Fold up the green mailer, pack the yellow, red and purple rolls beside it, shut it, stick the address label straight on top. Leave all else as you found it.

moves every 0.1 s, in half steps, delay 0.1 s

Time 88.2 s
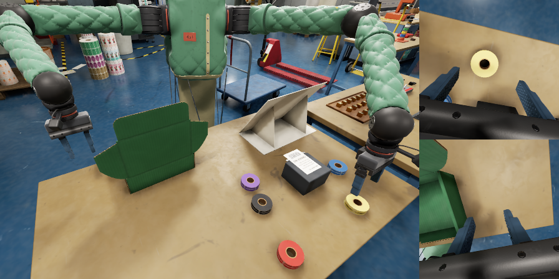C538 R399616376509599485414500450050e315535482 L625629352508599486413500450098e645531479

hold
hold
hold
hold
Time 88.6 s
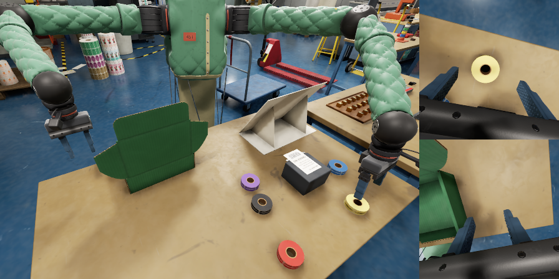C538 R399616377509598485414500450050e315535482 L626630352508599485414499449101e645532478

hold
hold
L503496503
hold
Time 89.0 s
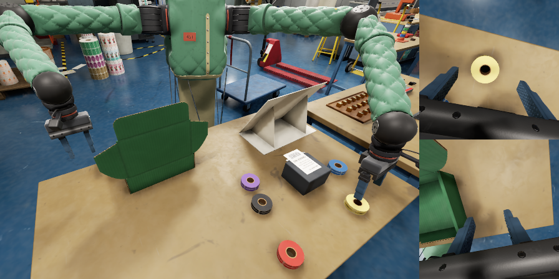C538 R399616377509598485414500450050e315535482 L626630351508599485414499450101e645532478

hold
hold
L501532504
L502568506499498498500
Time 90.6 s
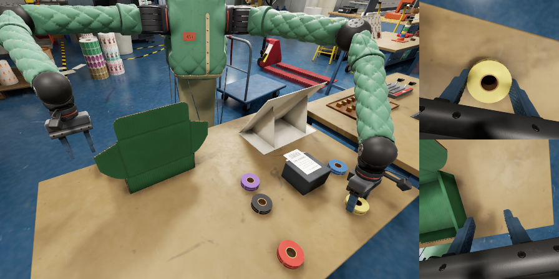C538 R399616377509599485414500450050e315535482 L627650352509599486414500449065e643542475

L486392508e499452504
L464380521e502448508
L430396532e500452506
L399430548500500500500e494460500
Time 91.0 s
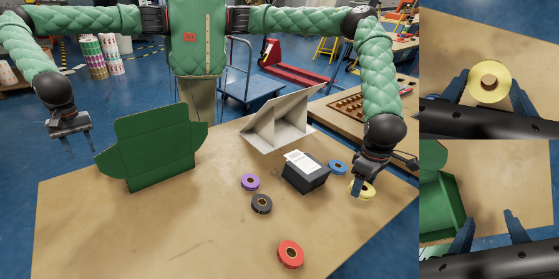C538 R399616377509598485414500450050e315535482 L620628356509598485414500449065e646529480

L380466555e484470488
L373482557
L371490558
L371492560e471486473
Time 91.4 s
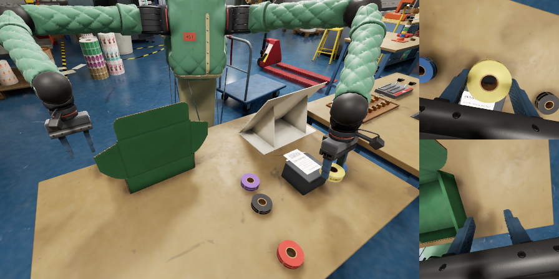C538 R399616377509598485414500450050e315535481 L598624365510598485414500449065e646523481

L370492562e466484468
L374490561e460486463
L374492563e457490460
L375492565e455490459
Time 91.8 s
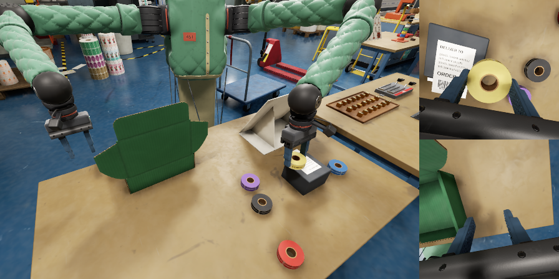C538 R399616377509598485414500450050e315535481 L571622377510598485414500449065e641519478

L380494569e456492461
L385496577e454492461
L389496584e454492463
L391494591e454492463
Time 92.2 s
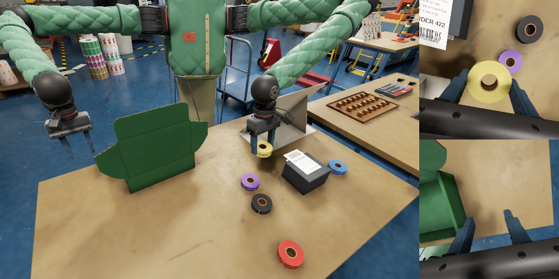C538 R399616377509598485414500450050e315535481 L547622392510598485414500449065e634515472

L399496598e455494465
L404496602e453494466
L409500605e450498464
L407498604e443498460
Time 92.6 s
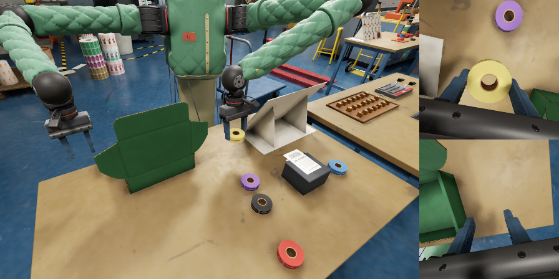C538 R399616377509598485414500450050e315535481 L526621411510598485414500449065e626511466

L397500592e425502449
L385500572e406506440
L374498534e388510434
L370500502e377516435
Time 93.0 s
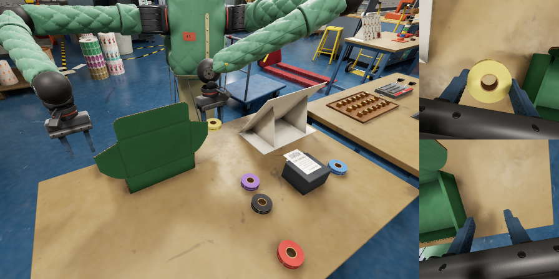C538 R399616377509598485414500450050e315535481 L504622428510598485414500449065e611510457

L367498471e370522439
L374498453e379526449
L375502442e379534454
L380510443e376538458
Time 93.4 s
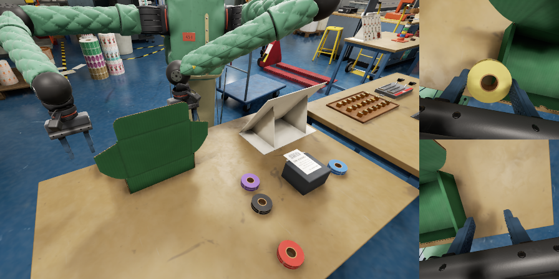C538 R398617377509599485414500450050e315535481 L476622421510598486414501449065e587512446

L398512450e395540468
L423512462e414538477
L459508479
hold
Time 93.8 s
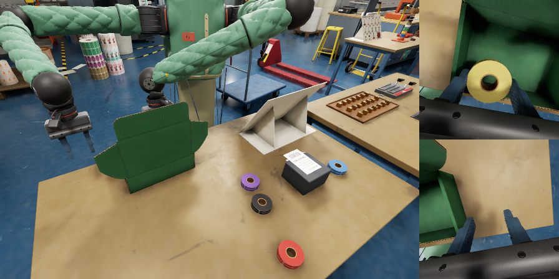C538 R398617377509598485414500450050e315535481 L456626412510598486414501449065e566517439

hold
hold
hold
hold
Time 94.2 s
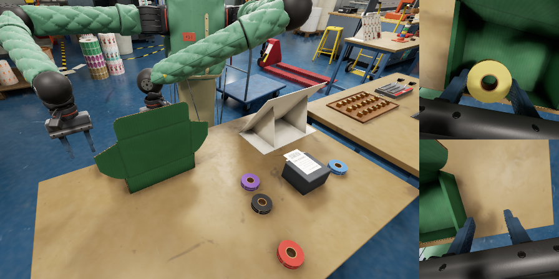C538 R399616377509598485414500450050e315535481 L456626411509598485414500449065e565518439

L500498500
L502498499
hold
hold
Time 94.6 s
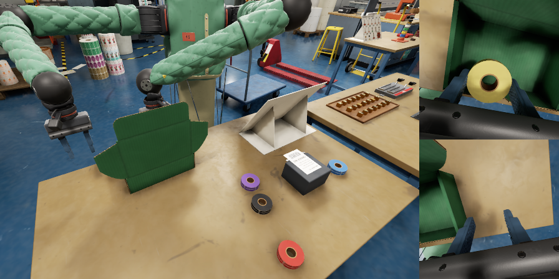C538 R398616377509598485414500450050e315535481 L456626411509598485414500449065e564518439

hold
hold
L504538505
L504580505e482560487
L504604505e475576484
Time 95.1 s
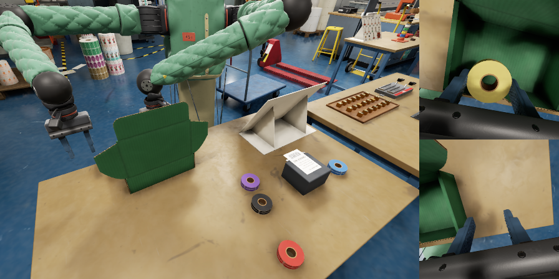C538 R399616377509598485414500450050e315535481 L456631412509598485414500449065e563523438

L502596501e478570488
L503570503e481558491
L501536504e488536495
L501514504e489520497
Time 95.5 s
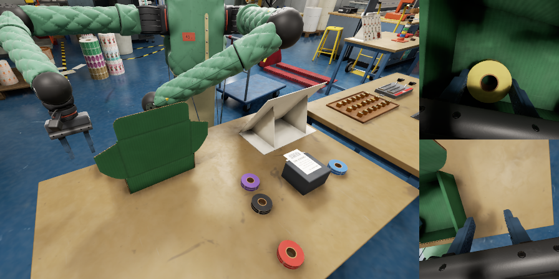C538 R399617376509599485414500450050e315535481 L456648411509598485414501449065e561531436

L503508503500500500516
L501502502
hold
hold
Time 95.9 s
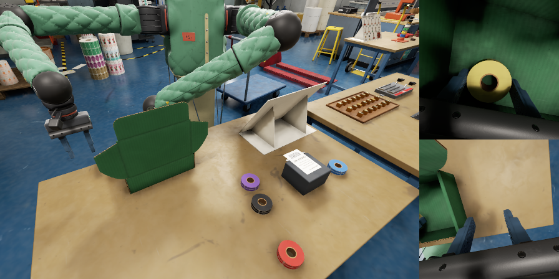C538 R399616377509598485414500450050e315535481 L456651412509598485414500449081e560533436

hold
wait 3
L502492501
L502464501
L502432501
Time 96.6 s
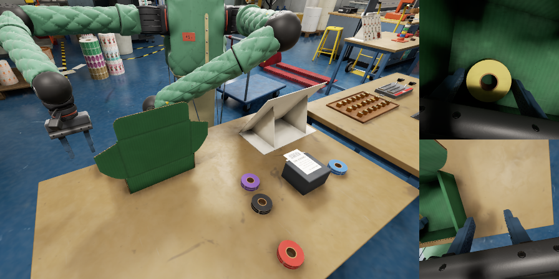C538 R399616377509598485414500450050e315535481 L456650411509598485414500449081e560533436

L503396503e515448508
L510380505500500500503e522436512
L542396523501500502500e549442517
L578430540502500501504e581460523
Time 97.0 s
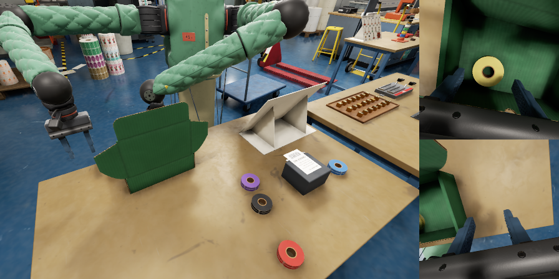C538 R399616377509598485414500450050e315535481 L457632412509598485414500449081e565521438

L609464552502500501500e601478527
L620484557504500501500e609490531
L627496559504500501500e612496537
L625496552504500501505e614498542
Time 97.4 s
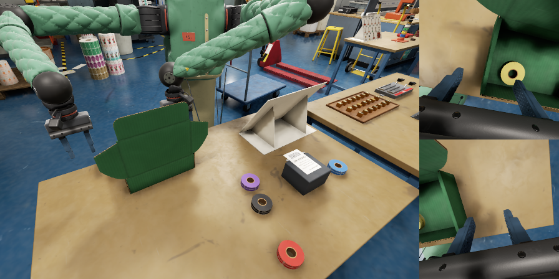C538 R399616377509598485414500450050e315535481 L476623421508599486414500449085e585513445

L628500532504500501500e616506548
L631500506504500501500e613510553
L622502467504500501500e597514549
L610504433504498501504e574520539
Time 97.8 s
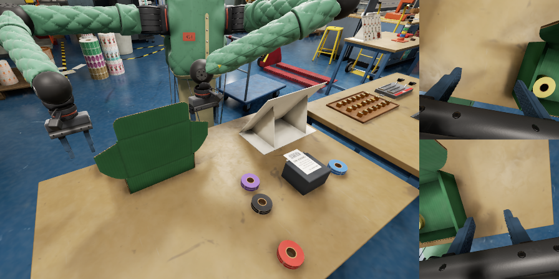C538 R399616377509598485414500450050e315535481 L505622427506599489414500450090e615512458

L592506405502498501500e551528525
L576506393502500501500e528530511
L570508387502500501500e513530501
L566510388502500501504e500530492
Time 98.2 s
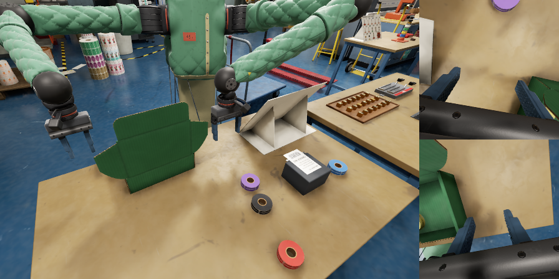C538 R399616377509598485414500450050e315535481 L521624410505599491414500449094e623516463

L567516385e492534486
L564518390501500502500e486540481
L555520407e484542480
L544518427501500502500e482536480
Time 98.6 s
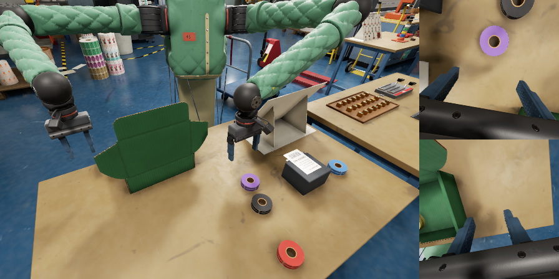C538 R399616377509598485414500450050e315535481 L536628383504600494414500449098e624522462

L523510462500500500500e480526481
L507502488
hold
hold
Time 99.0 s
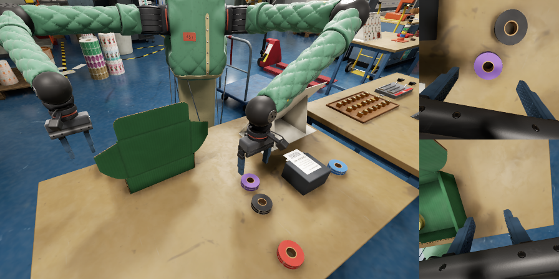C538 R399616377509598485414500450050e315535481 L540630376504600495414500449098e623524460

hold
hold
L503534503
L503568503
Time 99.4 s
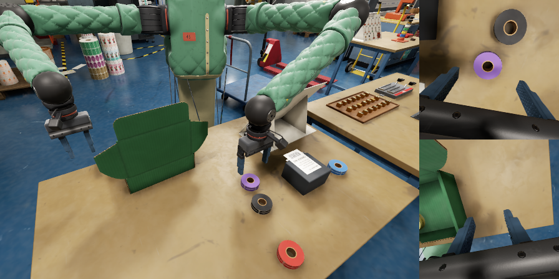C538 R399616377509598485414500450050e315535481 L540631376504600494414500449098e623526460

L503588503e476560476
L502582501e477552479
L503562503e478542481
L501536504498500501460
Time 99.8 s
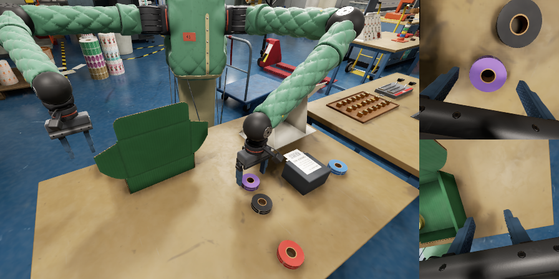C538 R399616377509598485414500450050e315535481 L540646376504600494414500449098e621533458

L501512504498500501460
L501504504500500500460
L502498501500500500460
L501498502500500500460
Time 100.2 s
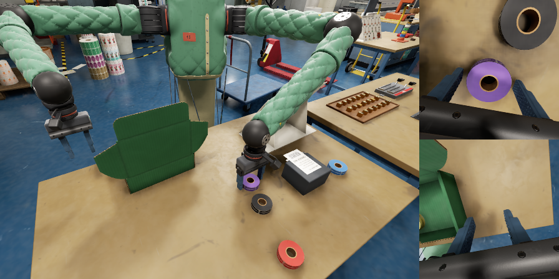C538 R399616377509598485414500450050e315535482 L540652376504600494414500449067e620536457

L502496501500500500490
L501492502500500500490
L502464501498500501490
L499428504
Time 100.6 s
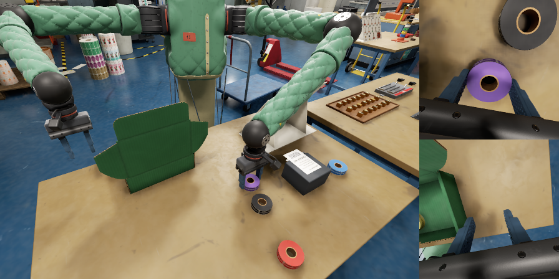C538 R399616377509598485414500450050e315535481 L540651376504600494414500449066e620536457

L492394517e505452509
L483382536e506440513
L465398568e506448513
L449430598e503462510
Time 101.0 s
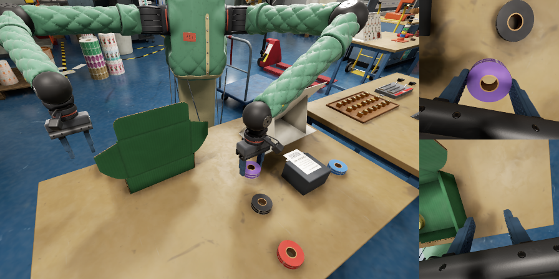C538 R399616377509598485414500450050e315535482 L538630381504600493414499449066e624522462

L436464618e494476502
L435484623e486482496
L433492623e483490490
L429494624e475492484
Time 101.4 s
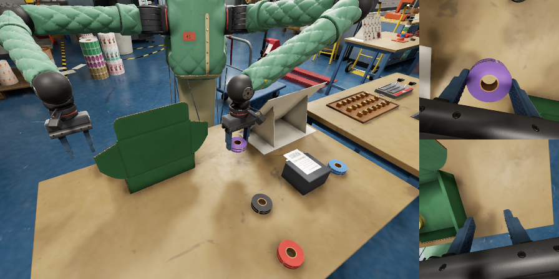C538 R398616377509598485414500450050e315535481 L527624401504600493414499449066e625517463

L419492619e457494473
L408492601e439496461
L389492569e409502445
L373496534e388508434
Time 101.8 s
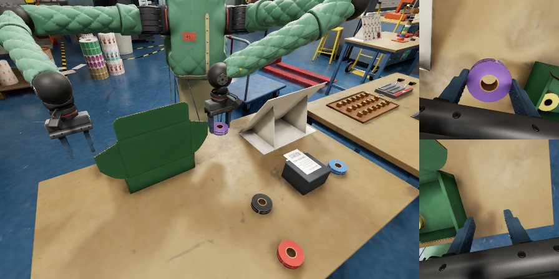C538 R399616377509598485414500450050e315535481 L510623424504600493414500449066e618513460

L367496494e375514434
L371496464e379522441
L374496446e374528446
L379496441e379530454
